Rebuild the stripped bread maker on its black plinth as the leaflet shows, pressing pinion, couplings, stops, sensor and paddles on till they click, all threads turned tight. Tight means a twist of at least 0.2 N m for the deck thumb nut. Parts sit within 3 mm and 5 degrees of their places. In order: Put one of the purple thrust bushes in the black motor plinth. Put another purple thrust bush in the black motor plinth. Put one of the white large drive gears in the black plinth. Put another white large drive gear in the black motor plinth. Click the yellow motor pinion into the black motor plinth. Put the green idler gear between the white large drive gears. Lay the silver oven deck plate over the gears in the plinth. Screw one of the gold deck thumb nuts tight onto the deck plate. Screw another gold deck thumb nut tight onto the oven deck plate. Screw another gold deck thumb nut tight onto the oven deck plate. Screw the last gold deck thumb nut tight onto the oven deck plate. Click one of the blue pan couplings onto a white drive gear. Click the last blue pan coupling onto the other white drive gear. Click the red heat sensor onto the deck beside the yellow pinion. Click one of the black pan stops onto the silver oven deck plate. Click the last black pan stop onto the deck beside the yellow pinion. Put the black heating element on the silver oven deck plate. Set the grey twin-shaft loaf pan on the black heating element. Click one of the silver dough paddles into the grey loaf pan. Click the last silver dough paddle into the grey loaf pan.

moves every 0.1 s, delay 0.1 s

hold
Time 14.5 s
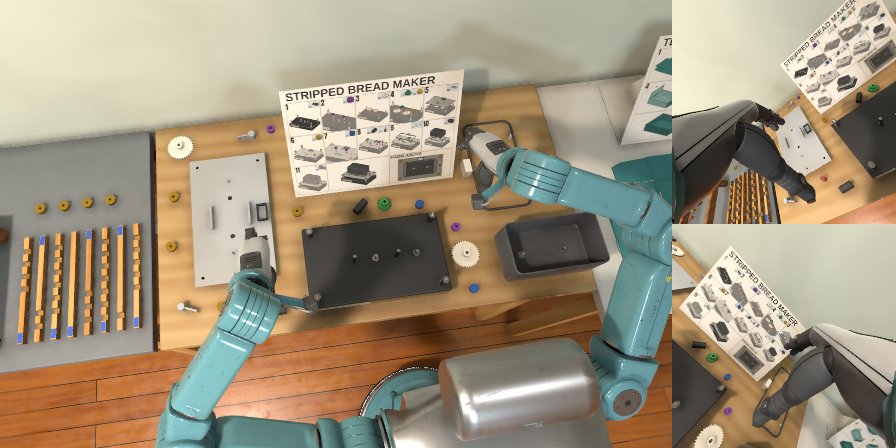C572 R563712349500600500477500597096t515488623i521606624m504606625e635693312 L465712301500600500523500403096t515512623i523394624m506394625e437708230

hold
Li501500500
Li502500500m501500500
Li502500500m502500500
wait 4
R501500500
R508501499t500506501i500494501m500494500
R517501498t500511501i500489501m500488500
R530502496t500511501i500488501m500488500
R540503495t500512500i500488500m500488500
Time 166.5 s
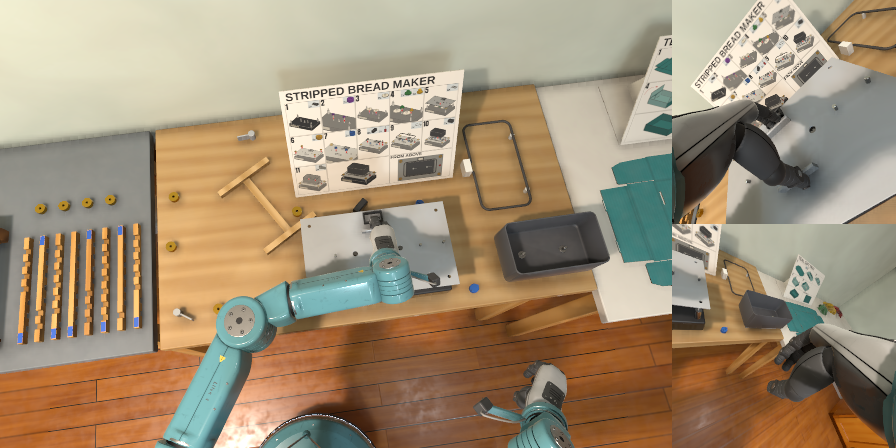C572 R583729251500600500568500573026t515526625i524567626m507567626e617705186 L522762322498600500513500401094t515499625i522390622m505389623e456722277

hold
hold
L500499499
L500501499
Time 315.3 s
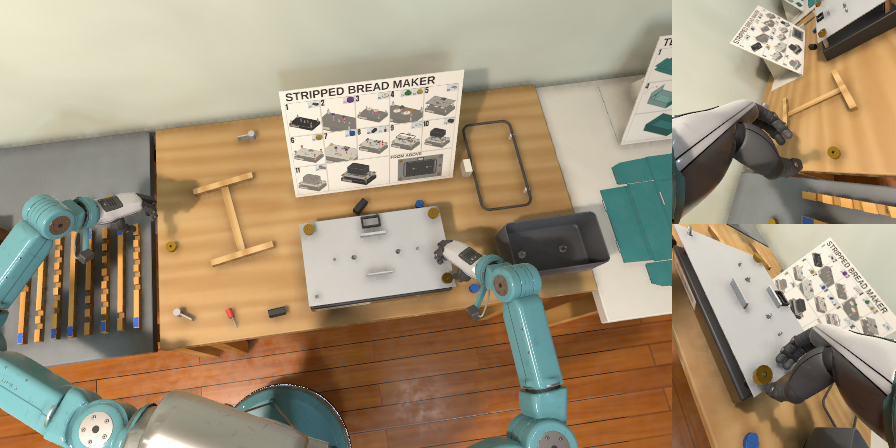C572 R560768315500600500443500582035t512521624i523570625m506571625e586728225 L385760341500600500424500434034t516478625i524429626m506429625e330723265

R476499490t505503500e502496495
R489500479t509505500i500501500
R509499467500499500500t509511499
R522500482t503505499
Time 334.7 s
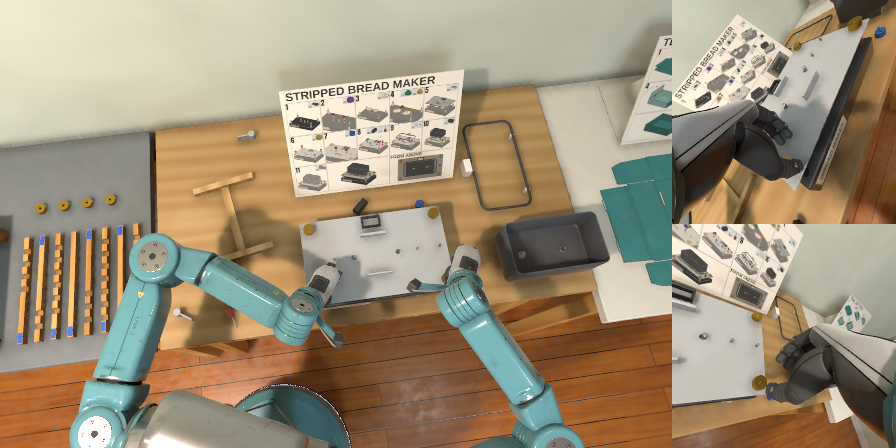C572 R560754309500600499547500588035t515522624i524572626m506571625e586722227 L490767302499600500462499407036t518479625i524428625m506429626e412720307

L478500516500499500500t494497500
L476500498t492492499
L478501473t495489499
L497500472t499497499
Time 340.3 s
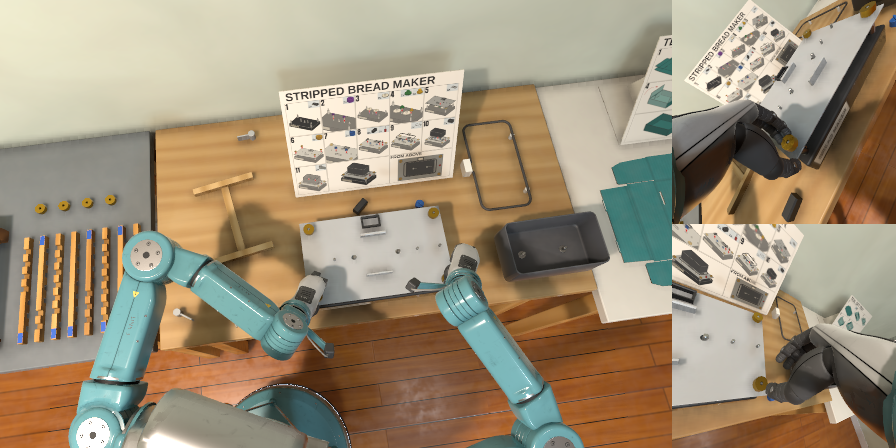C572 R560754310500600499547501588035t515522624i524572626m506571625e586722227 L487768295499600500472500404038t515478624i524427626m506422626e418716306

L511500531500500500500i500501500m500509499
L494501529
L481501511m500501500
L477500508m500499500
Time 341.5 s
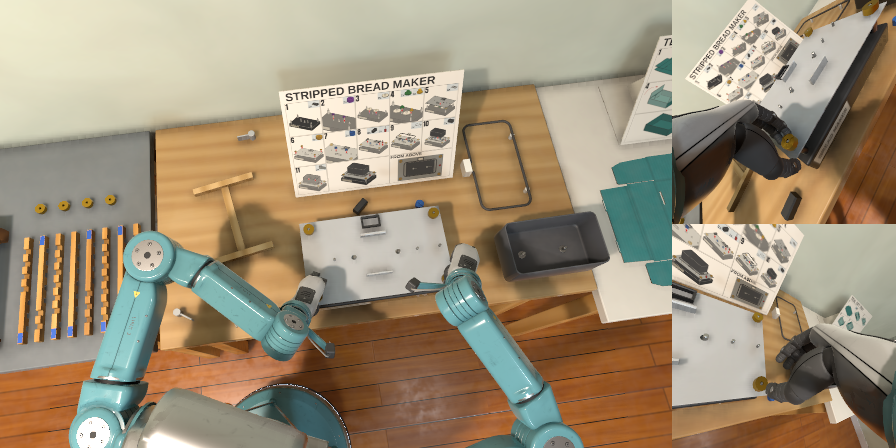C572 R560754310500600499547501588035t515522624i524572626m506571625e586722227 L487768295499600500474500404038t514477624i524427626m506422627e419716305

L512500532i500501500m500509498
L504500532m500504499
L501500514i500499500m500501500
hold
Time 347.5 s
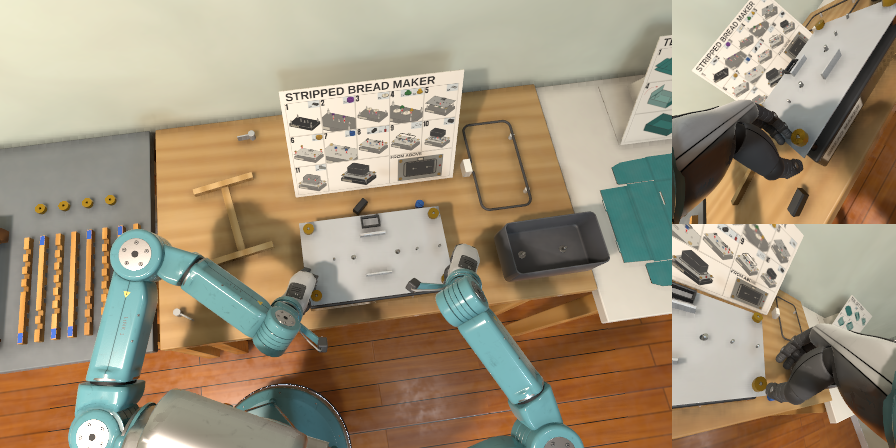C572 R560754310500600499547500588035t515522624i524572626m506571625e586722227 L480768297500600500478500402035t513477624i523427625m507428625e410712307

L533500488t502500500
L531500484t503501501i501506500
L521500506m501506499
L508501533i500501500m500509499
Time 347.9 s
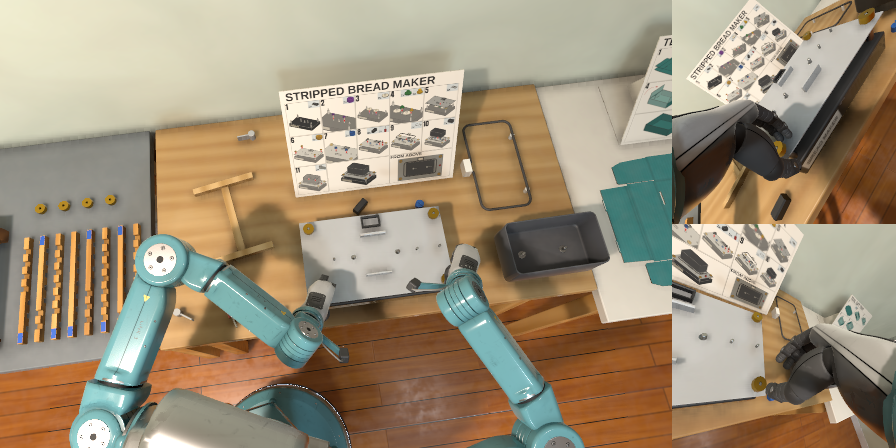C572 R560754309500600500547500588035t515522624i524572626m506571625e586722227 L491768295500600500477500403035t515478624i524429626m507427625e421712304

L492501529m500503500
L481500509m499500500e480497504
L478499506i500499500m500499500e477496504
L477500511t495499500e475498504
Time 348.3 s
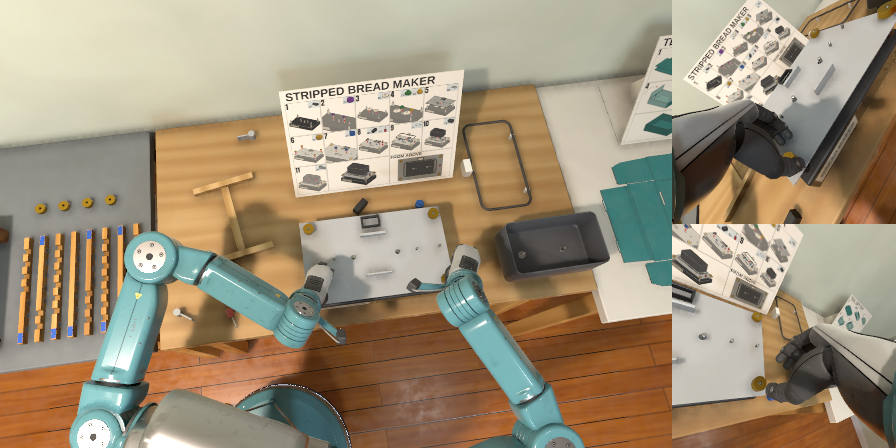C572 R560754309500600500547500588035t515522624i524572626m506571625e586722227 L487768303501600500477500403036t524480625i524429625m506429625e413712306

L476501493500500501500t490497499e482499503
L477501472t486494499e496497500
L499500473t492494499
L522500487t498499500
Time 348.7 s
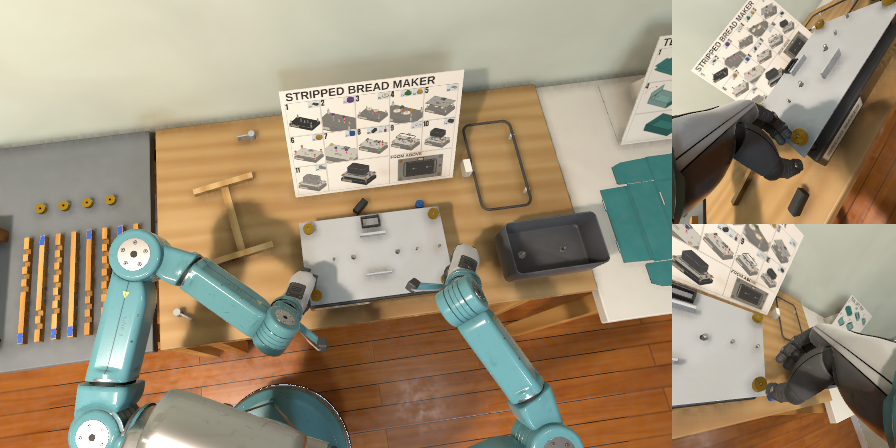C572 R560754310500600499547500588035t515522624i524572626m506571625e586722227 L480768297500600500478500402035t515478624i523426626m507429625e410712307

L533500488t500500501
L532500485t502501500i501507499
L523500505
L509500532i500501500m500508498
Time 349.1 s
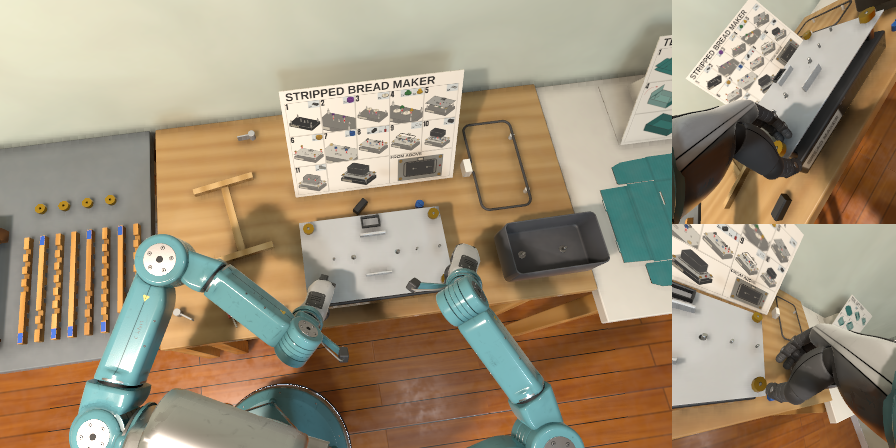C572 R560754309500600500547500588035t515522624i524572626m506571625e586722227 L491768295499600500477500403035t515478624i524429625m507427626e421713304

L492500529e481499505
L481500509m500501500e478497505
L478500505m500499500e477497504
L478500511t495498500
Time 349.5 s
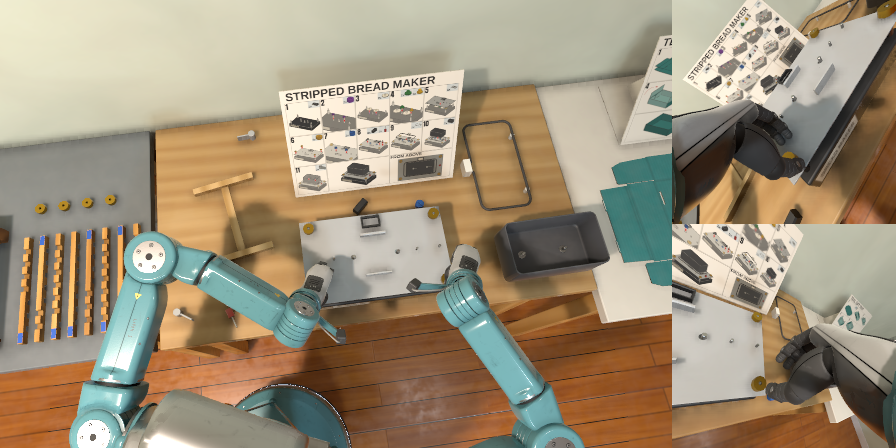C572 R560754309500600500547500588035t515522624i524572626m506571625e586722227 L487768302500600500477500403038t522482625i524429625m507429625e413712306

L477501494t491495499
L481501471t492489499
L502500471t498496499
L522499487t501500500
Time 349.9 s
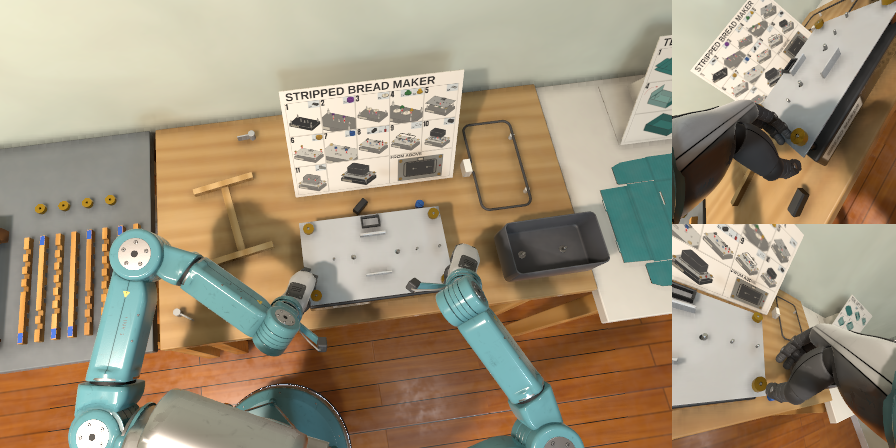C572 R560754309500600499547500588035t515522624i524572626m506571625e586722227 L480768297500600500478500403034t513477624i523426626m507428625e410712307

L533500489e533498493
L533500485i501507499
L523499505i500505499m501505499
L508500532i500501500m500508499
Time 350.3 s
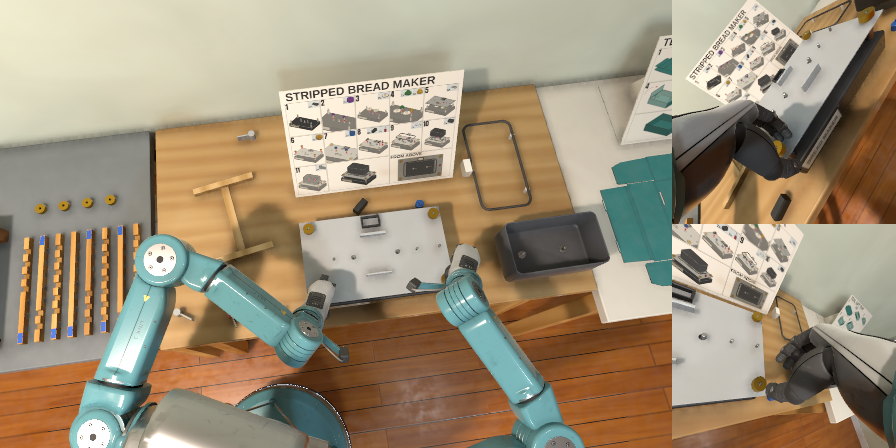C572 R560754309500600500547500588035t515522624i524572626m506571625e586722227 L492768295499600500477500403034t515478624i524430625m506427625e421712304

L492501530m500503500
L482500510i500499500m500501500
L478499506m500499500
L477500511e475497504
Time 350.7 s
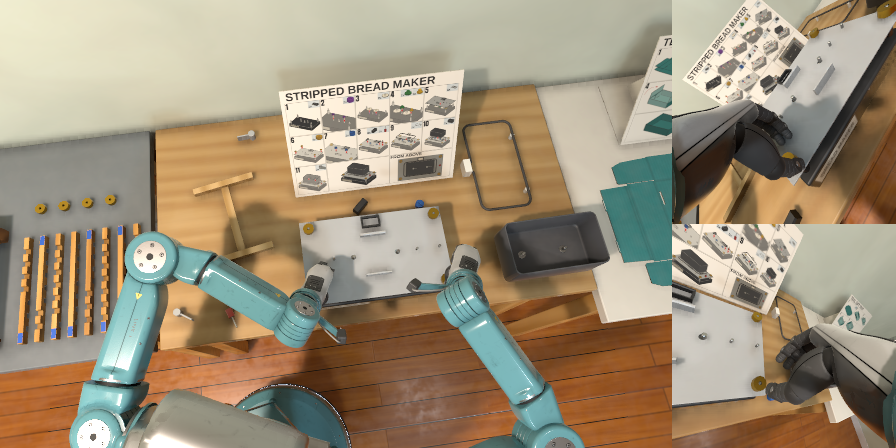C572 R560754309500600500547500588035t515522624i524572626m506571625e586722227 L487768303501600500477500403036t524481625i524429625m506429625e413713306

L475501493t490497500e483495502
L477501471t484493500e496496500
L499500473t492493499e512498498
L522500488t499498499
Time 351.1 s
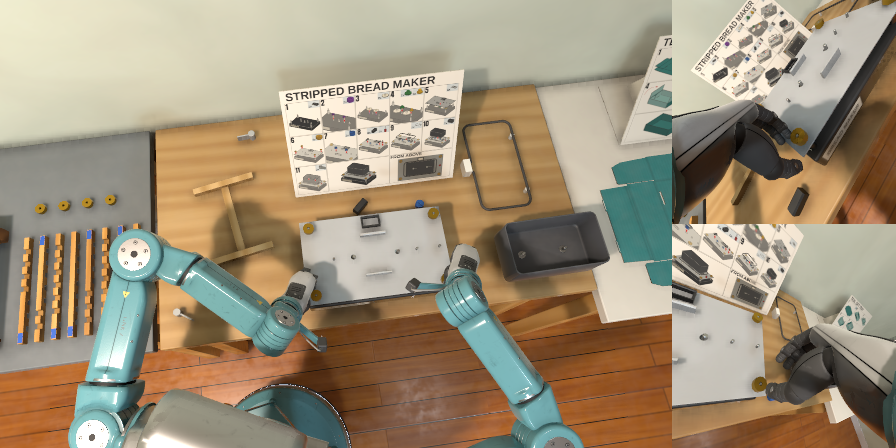C572 R560754310500600499547500588035t515522624i524572626m506571625e586722227 L480768297500600500478500402035t514477624i523426625m506428625e410712307

L533500488t501500500
L531500483i501506499
L511499497i501505500m501505499
L490500518i500501500m500510498
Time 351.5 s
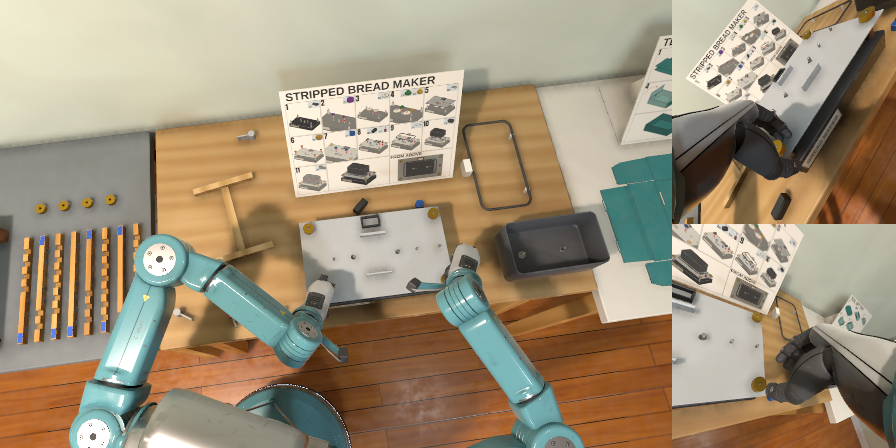C572 R560754309500600500547500588035t515522624i524572626m506571625e586722227 L490768294500600500477500403036t514477624i524429625m507424626e420712305

L485500520m500508498
hold
Lm500499500
L501500500
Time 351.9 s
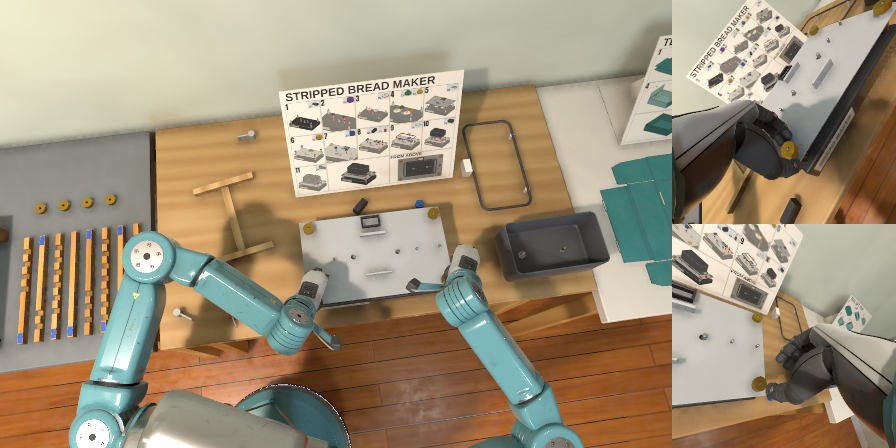C572 R560754309500600500547500588035t515522624i524572626m506571625e586722227 L486768299500600500477500403032t514477624i524429625m507431624e414712306

hold
hold
hold
L500500500500499500500
L498500501500494500500
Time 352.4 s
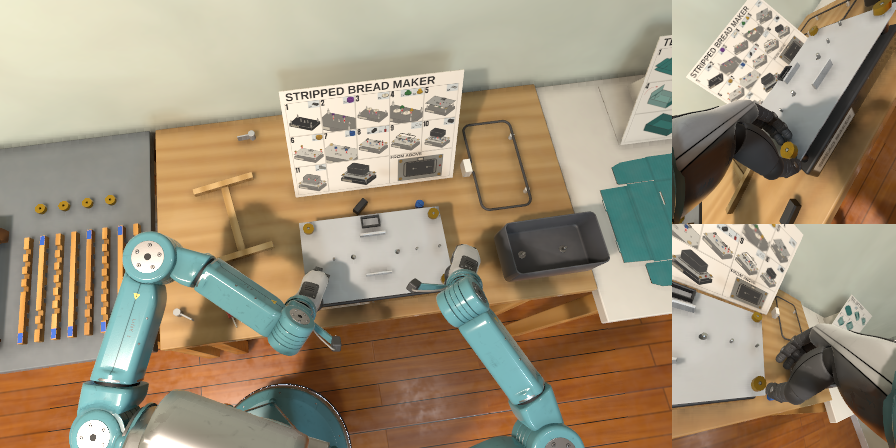C572 R560754309500600499547500588035t515522624i524572626m506571625e586722227 L486768299500600500478500403033t514477624i524429625m506429625e414713306

L497501502500489500500
L498502502500491500500
hold
L499501500
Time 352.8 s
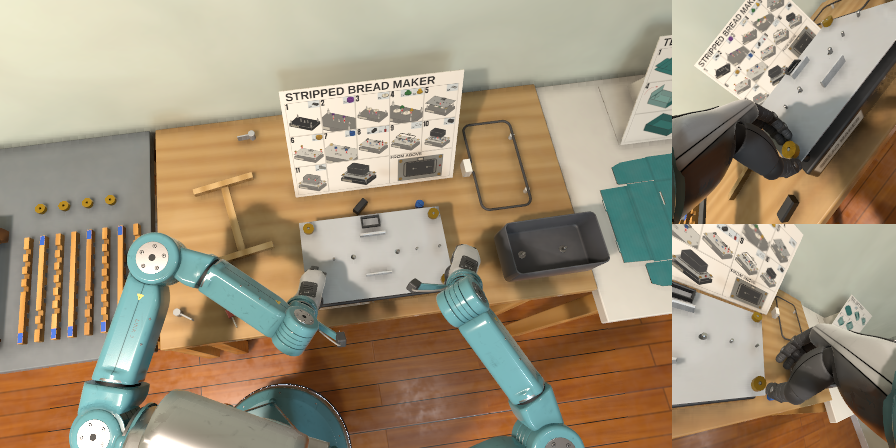C572 R560754309500600499547500588035t515522624i524572626m506571625e586722227 L485769300500600500488500401033t514477624i524429625m506429625e416713306

L500501500
L500502500
hold
L500502500
hold
L500500500
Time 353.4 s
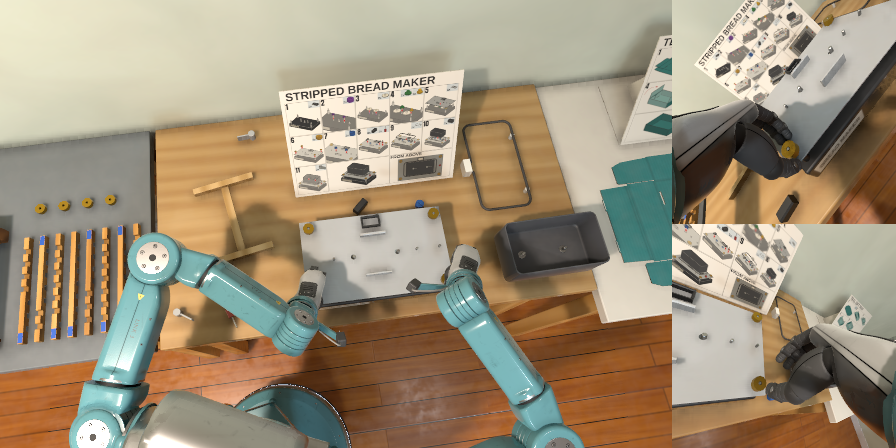C572 R560754309500600499547500588035t515522624i524572626m506571625e586722227 L485769300500600500488500401033t514477624i524429625m506429625e416713306

L500500500500500500500i501499501
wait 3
Li500499500
Lt501498500i500502500m500501501
L500500500t501495500i500506500m500504501
L500499500m500505500
Lt500495500i500507500m500506500
L499499500500499500500t500498500i500507500m500506500
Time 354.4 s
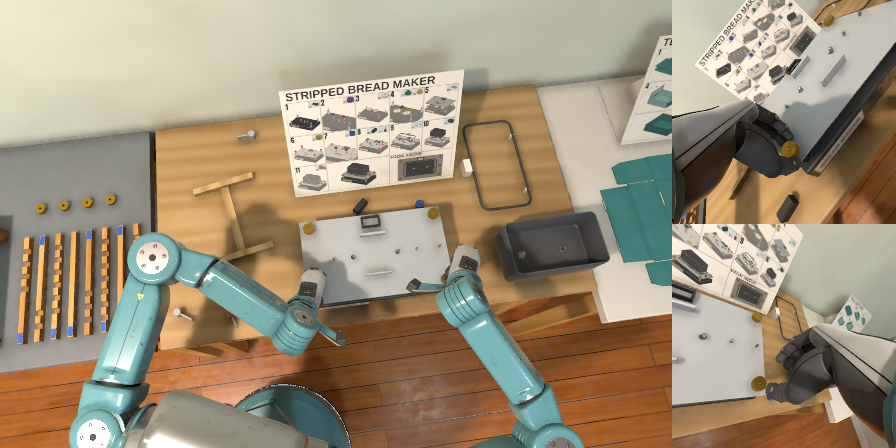C572 R560754309500600499547500588035t515522624i524572626m506571625e586722227 L485769300500600500488500401025t515474625i524434626m506433625e416713306

Lt500501500i500507500m500505500
L500500500500500500500i499502500m500506500
L500500500500506500500i499501499m500506500
L500500499500514500500m500503500
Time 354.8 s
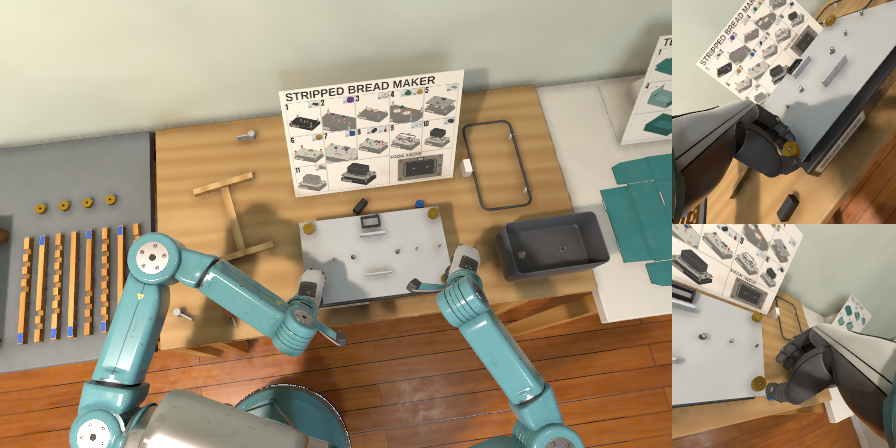C572 R560754310500600499547500588035t515522624i524572626m506571625e586722227 L485769300500600500488500401021t515474625i524438626m506439626e415713306

L500500499500518500500t501488497i499509497m500504497
L500500499500518500500t502478494i498515496m499509495
L500500499500518500500t502473491i497517495m499511494
L501500499500519500500t502472490i497518494m499512494
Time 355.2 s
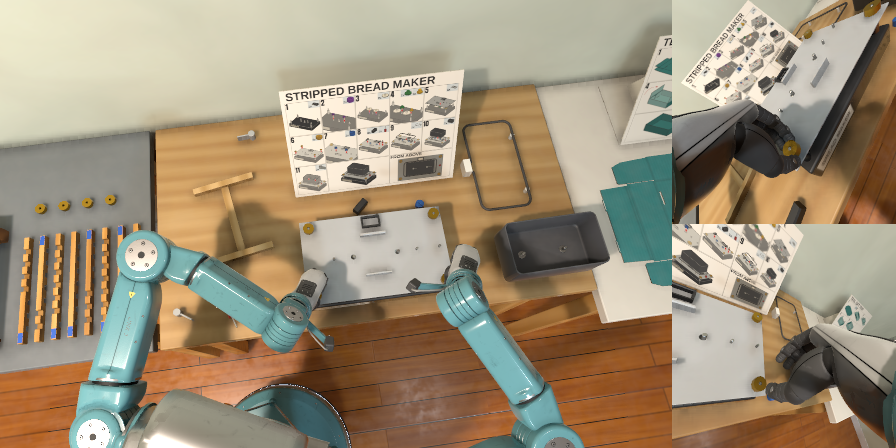C572 R560754310500600499547500588035t515522624i524572626m506571625e586722227 L485769300500600500464500407017t516472624i525439626m506441625e408714307

L501500499500519500500t502470488i496520492m500512493
L501500499499519500500m500510495e483499501
L502500498499519500500m500508496
L502500498499519500500i495521491
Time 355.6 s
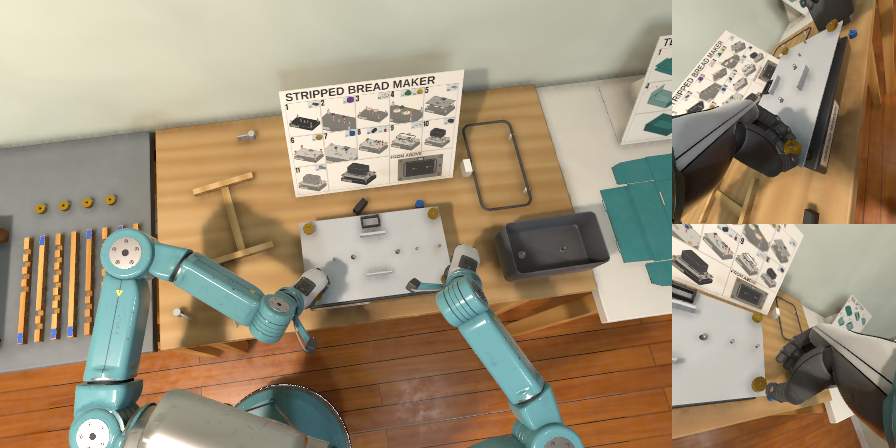C572 R560754310500600499547500588035t515522624i524572626m506571625e586722227 L484769300500600500441500419013t515470624i525438626m506445623e401714308

L502500497500519500500
L503500497500519500500
L503500497499520500500t500472489i496523491m500505498
L503500496499520500500
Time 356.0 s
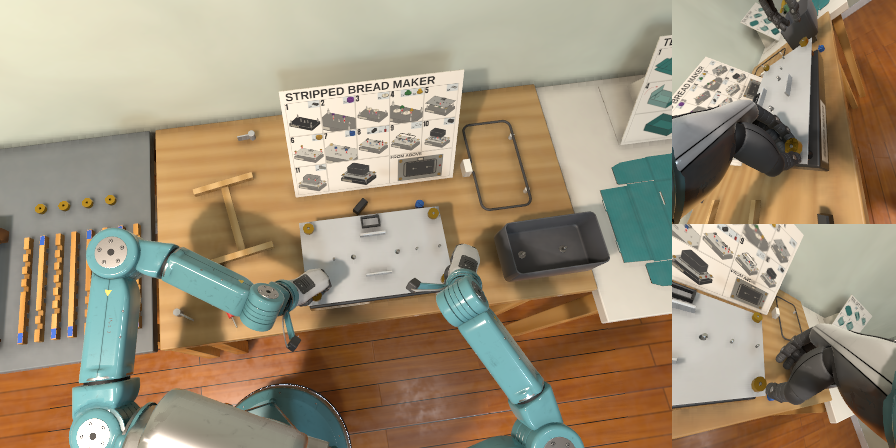C572 R560754310500600499547500588035t515522624i524572626m506571625e586722227 L484769301500600501422500437013t519470624i524437626m506447623e395715308

L502500496499520499500t497472489m500503499
L502500495499520500500e491500499
L502500495499520500500t494472488i497523491m500501499e493498499
L502500495499520500500
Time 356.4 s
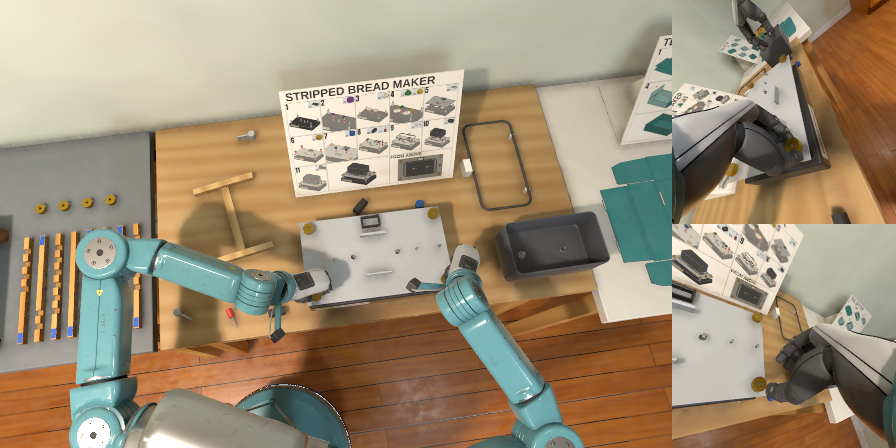C572 R560754310500600499547500588035t515522624i524572626m506571625e586722227 L485769301500600501408500460012t522470624i523436627m506449623e390716308

L502500495499520500500t493472488i498523491m500500499
L502500493499520500500t502477491i498524491
L500500491499514500500t508484493i498520492m499506496
Lt508487495
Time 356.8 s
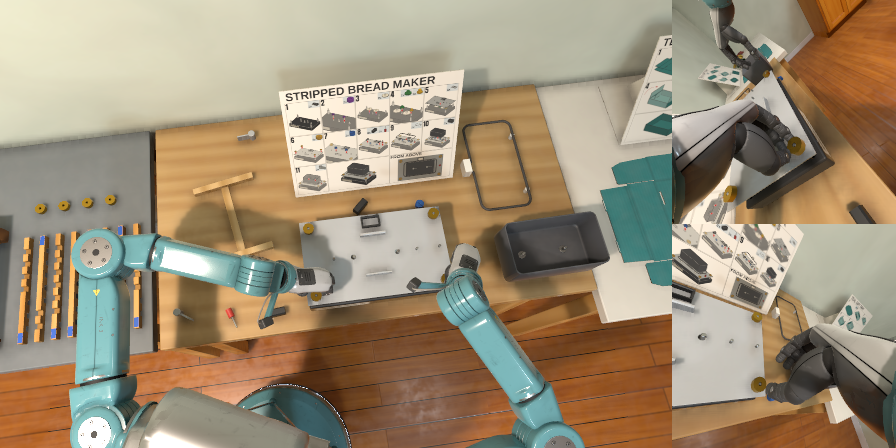C572 R560754310500600499547501588035t515522624i524572626m506571625e586722227 L486769302501600501401501486000t510454618i526440626m506445623e389717308

L496501493499502501500t508487495i494520493m499512495
Lm500512495
hold
Lt509486494i496522492m501513494
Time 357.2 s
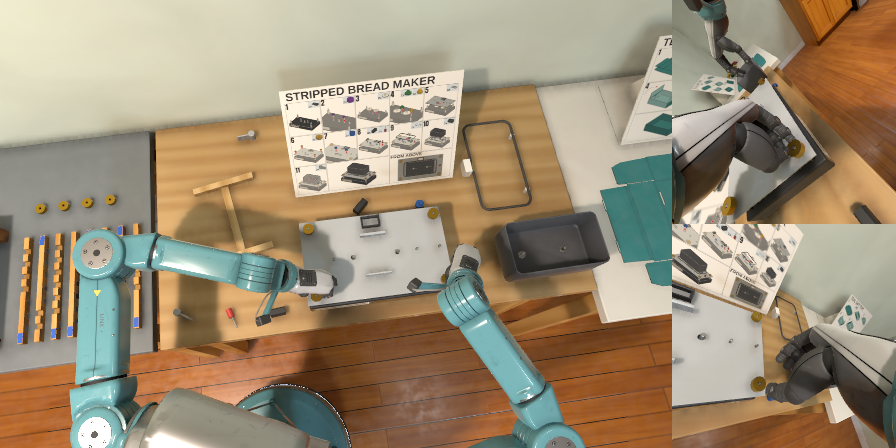C572 R560754310500600499547501588035t515522624i524572626m506571625e586722227 L486768301502600501401502489000t509453619i523441627m505446624e389717308

Lt509485494m500514494
Li496523491m499514493
Lt509485494i496524491m498513494
L496501494499497502500t509487495i495522492m499512494
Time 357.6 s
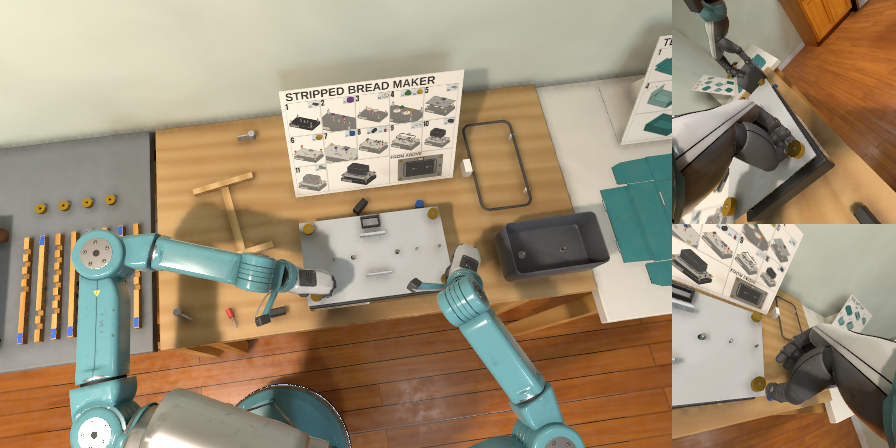C572 R560754310500600499547501588035t515522624i524572626m506571625e586722227 L486768301502600501401502489000t508451618i526441627m506447625e389717308

L495499494499490502500t508500500i496510496m499503497
L495496494498487502500t507518505i500494499m500490499
L496493495499491501500t506527506i501491498m501484499
L497491495t506531507i500487498m500485501
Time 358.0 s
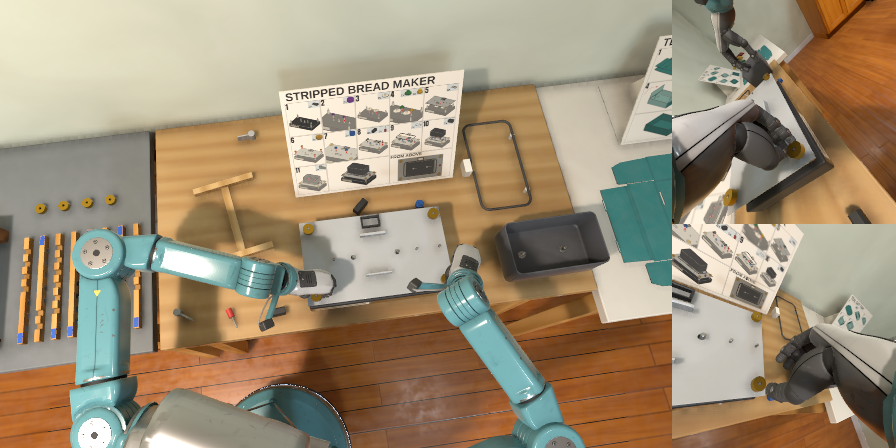C572 R560754310500600499547501588035t515522624i524572626m506571625e586722227 L486767301501600501403501476000t508453618i525438627m507441625e390715308

L498493498t507528504
L500494501t503510501i500496499
L500496501t501500500m499499500
Lt499495500
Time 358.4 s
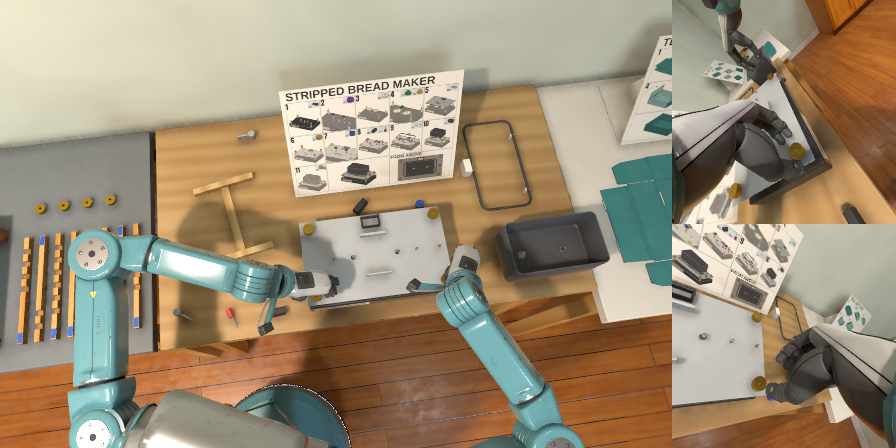C572 R560754310500600499547500588035t515522624i524572626m506571625e586722227 L485764300500600501403500475039t516483625i524428625m507429626e389714307

hold
Li500500501
hold
hold
hold
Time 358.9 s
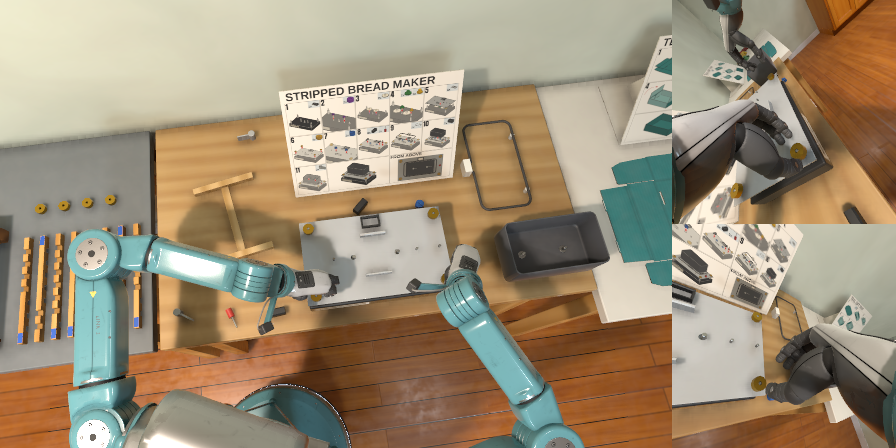C572 R560754309500600499547500588035t515522624i524572626m506571625e586722227 L485764300500600500403500475035t515478625i524428626m506429626e389713307

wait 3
L500500500500498500500
L500500500500494500500
L500500499500490500500e505492499
L500500499500486500500
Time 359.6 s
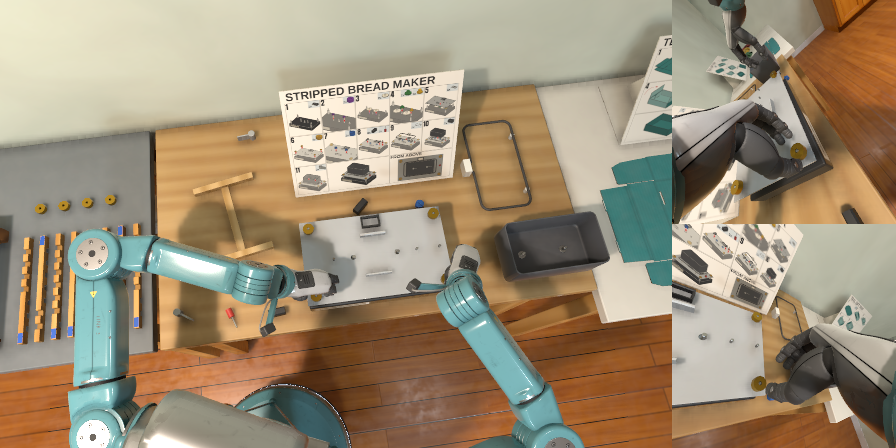C572 R560754309500600499547500588035t515522624i524572626m506571625e586722227 L485764300500600500406500467035t515478625i524428626m506429626e390712307

L500500500499484500500
L500500500499482500500
L500500499500482500500
L500499499501482500500
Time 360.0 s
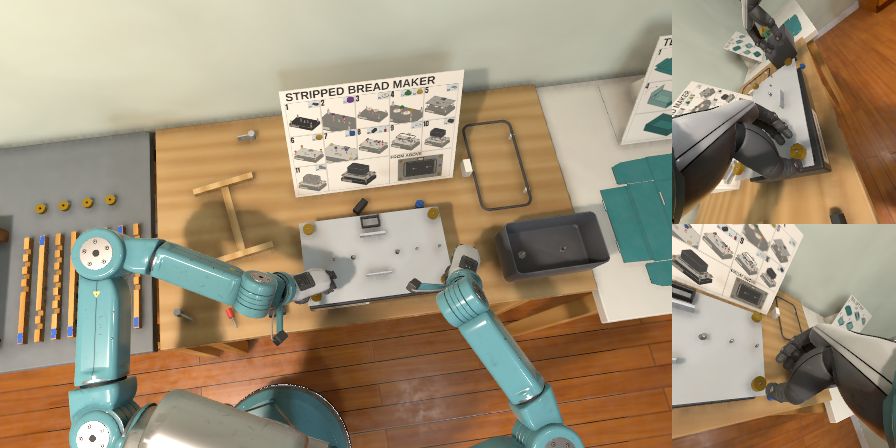C572 R560754309500600499547500588035t515522624i524572626m506571625e586722227 L485764300500600500417500445035t515478625i524428626m506429626e394710307

L500500499500482500500
L500500500500482500500
L501500500500482501500
L500500499500482501500
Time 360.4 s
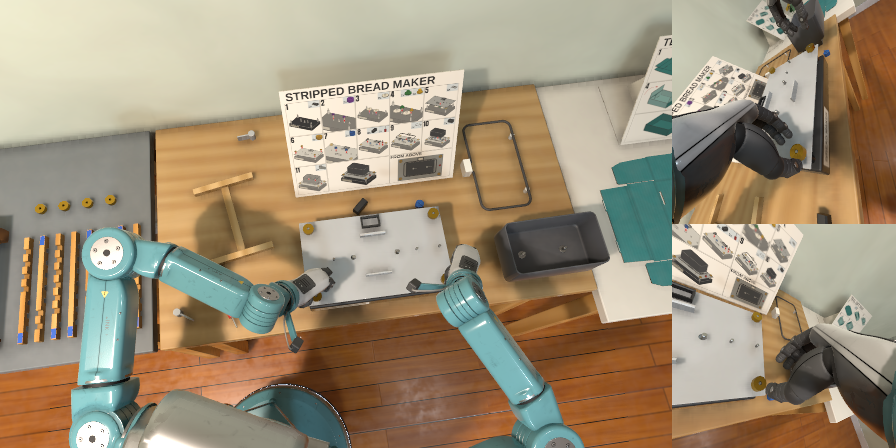C572 R560754309500600499547500588035t515522624i524572626m506571625e586722227 L485764299500600500434500425035t515478625i524428626m506429626e400709307

L500500499500482500500e516493498
L500500499500482500500
L500500500500482500500
L501500500500482500500
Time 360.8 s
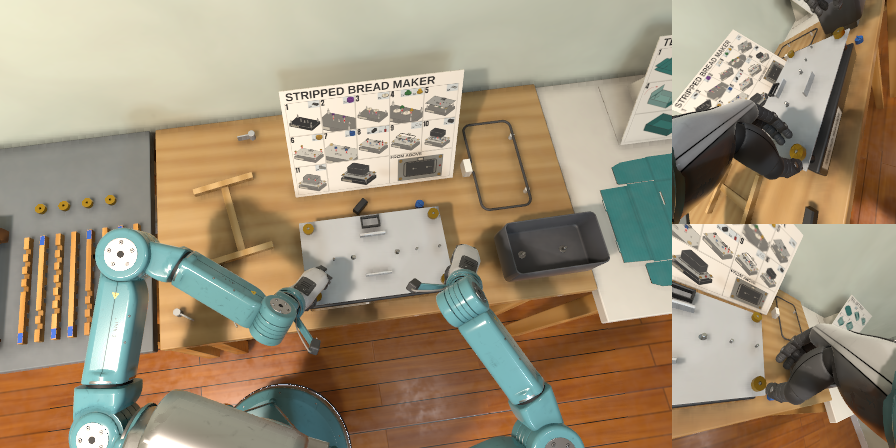C572 R560754309500600499547500588035t515522624i524572626m506571625e586722227 L485764299500600500456500410035t515478625i524428626m506429626e407707306

L501500500500482500500
L500501499500482500500
L500503499500483500500
L500506499500486501500
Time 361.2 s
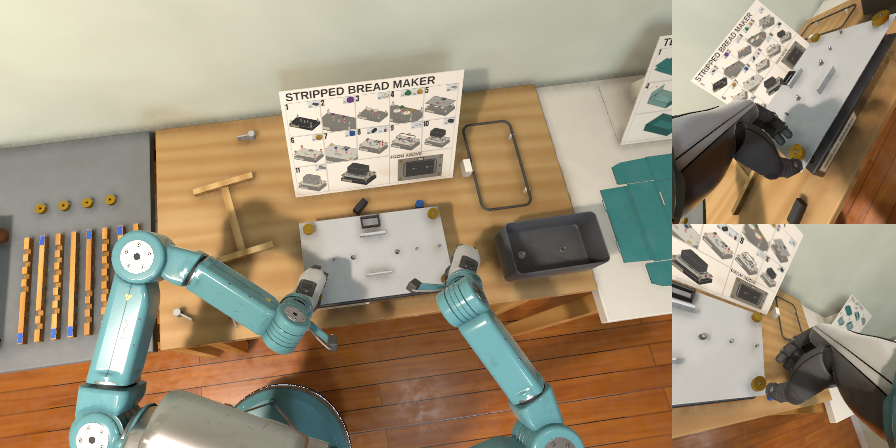C572 R560754309500600499547500588035t515522624i524572626m506571625e586722227 L485764299501600500481500402035t515478625i524428626m506429626e414707305

L500511500500491501500e511502498
L500515500
L500511500
hold
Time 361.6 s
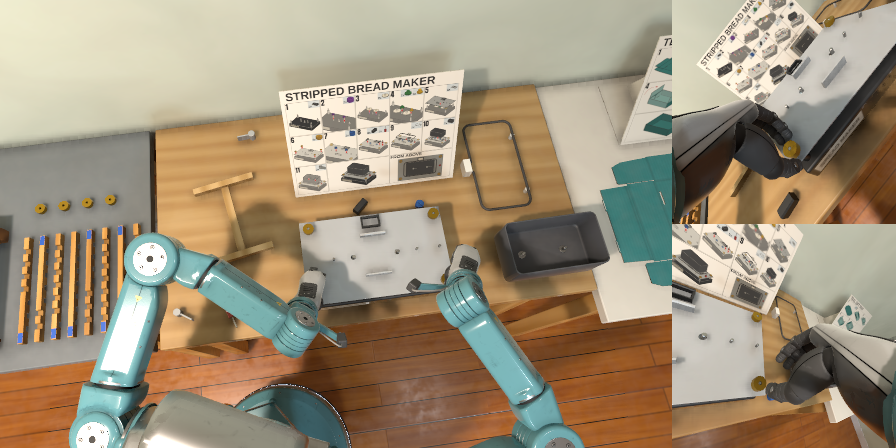C572 R560754309500600499547500588035t515522624i524572626m506571625e586722227 L485769299500600499489499401035t515478625i524428626m506429626e417709305

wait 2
Lt500497500i500503500m500502500
L500499501t500494500i500507500m500506500
Lt500494500
Lt500494500i500507500m500506500
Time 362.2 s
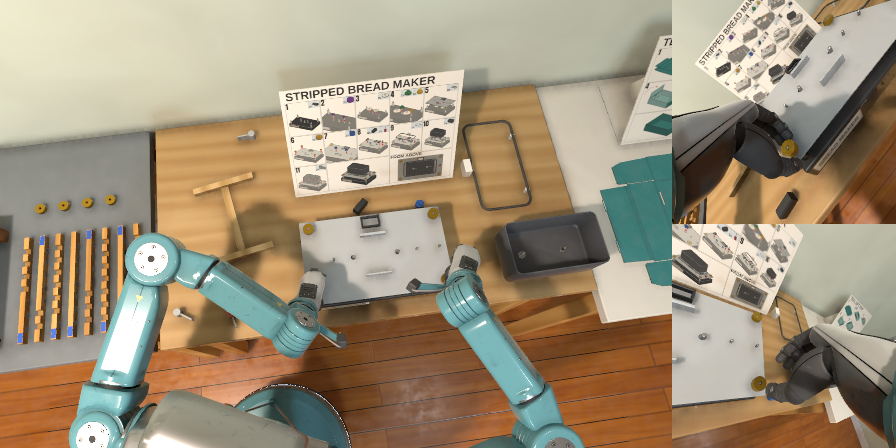C572 R560754309500600499547500588035t515522624i524572626m506571625e586722227 L485769299500600500489500401027t516474625i524433626m506432626e417709305

Lt500495500i500507500m500506500
L500500500501501500500t500495500i500502500m500506500
L500500500501508500500t500498499i499503499m500501499
L499501499500515500500t501486496i498508497m500505497
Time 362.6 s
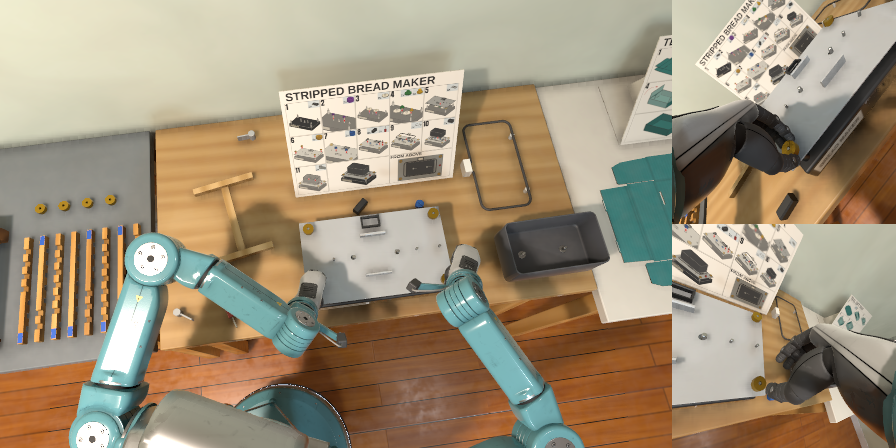C572 R560754309500600499547500588035t515522624i524572626m506571625e586722227 L485769299500600500487500401019t516471625i525437626m506437626e416709305

L499501500500518500500t502477492i498513496m500510495
L500500500500518500500i498513496
L500500500500518499500t500477491i498514495
L500500500499519499500t499474490i497515495m499511495
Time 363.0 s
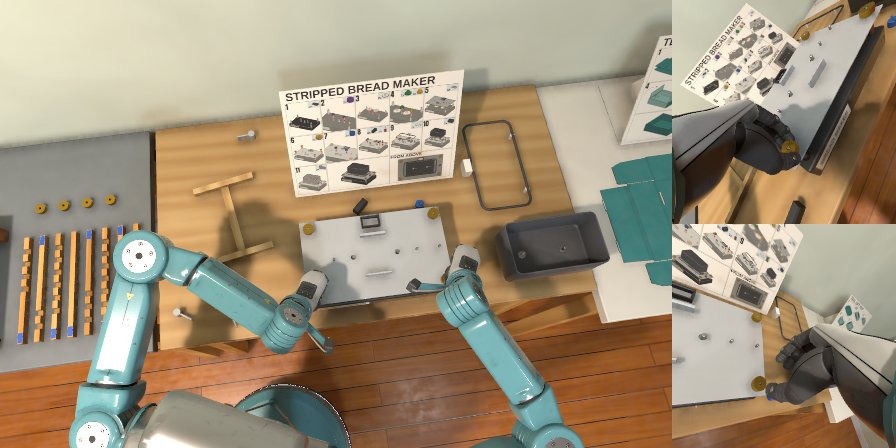C572 R560754309500600500547500588035t515522624i524572626m506571625e586722227 L485769299500600501463500407016t519469624i524438626m506438625e409709306

L500500500500519500500t498472488i497516494m499512494e481499502
L500500500500519500500t497471487i497517493m499512494
L500499500500518500500t495471488
L500499500500518500500
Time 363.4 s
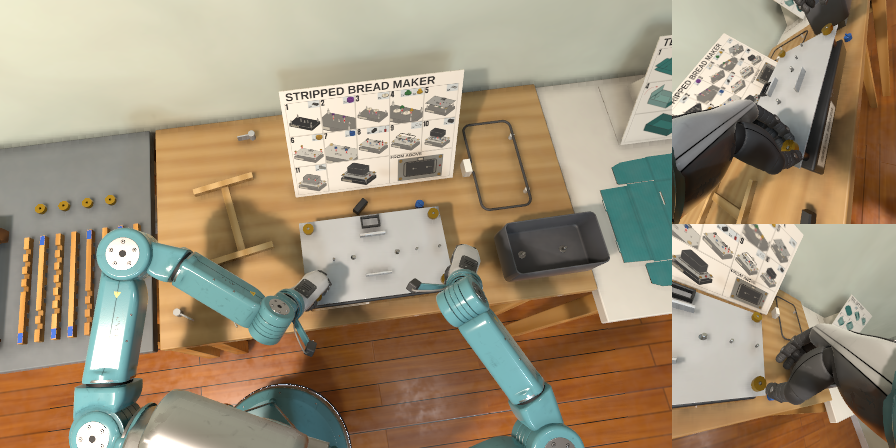C572 R560754309500600499547500588035t515522624i524572626m506571625e586722227 L485769299500600500439500421014t522468624i524437626m505440624e401710307

L500499500500519500500
L500499500499519500500t492472488m501510496
L500499501500519500500
L500499501500519500500t491473488i497516495m501512495e488499499
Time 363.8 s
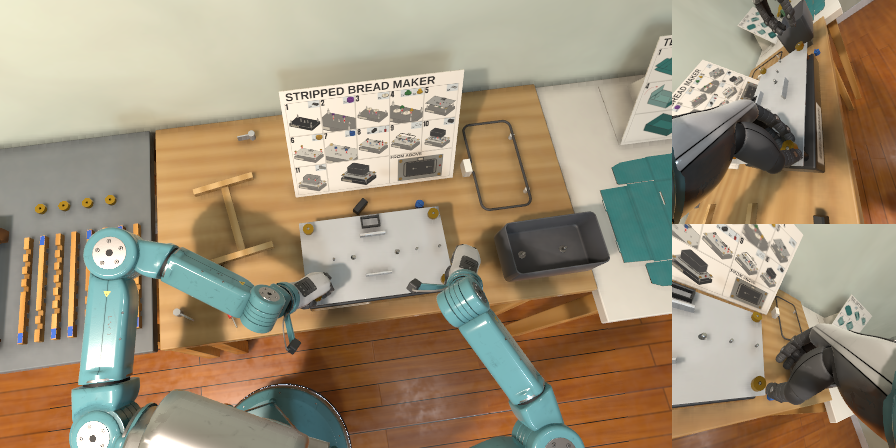C572 R560754309500600500547500588035t515522624i524572626m506571625e586722227 L485769299500600500420500439013t523467624i525439625m505439625e395711308

L499499501500519500500
L499499501500519500500t488473488i497514495m501513494
L499500501500519500500
L499500501499519500500
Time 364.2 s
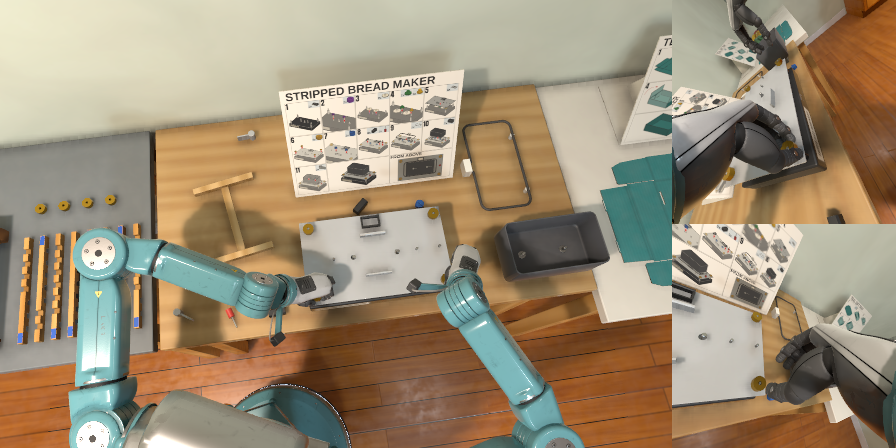C572 R560754309500600500547500588035t515522624i524572626m506571625e586722227 L485769299500600500407500463012t523467624i525439626m505439625e391712307

L500500500499519500500t486473487m501512494
L501500499500518500500
L501500499500512500500
hold
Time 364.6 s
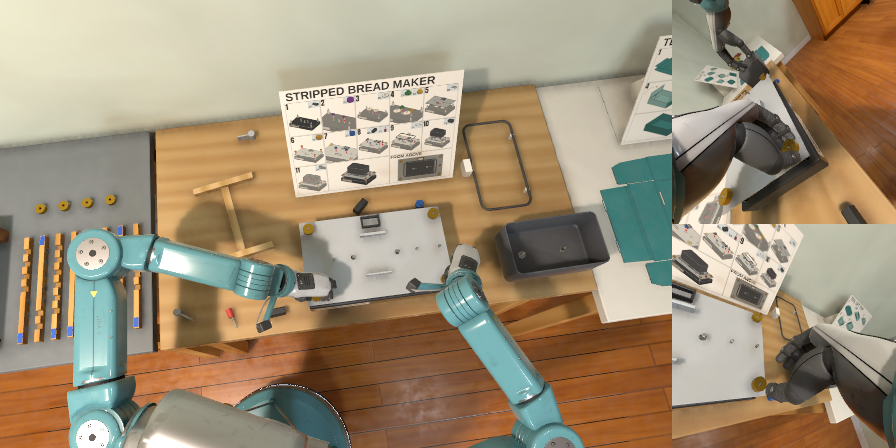C572 R560754310500600499547500588035t515522624i524572626m506571625e586722227 L485769300500600500401500486015t518468624i525437626m505440624e389713307

L501500498
hold
hold
L500500500500500500500
Lt491472488i496518494m501510496
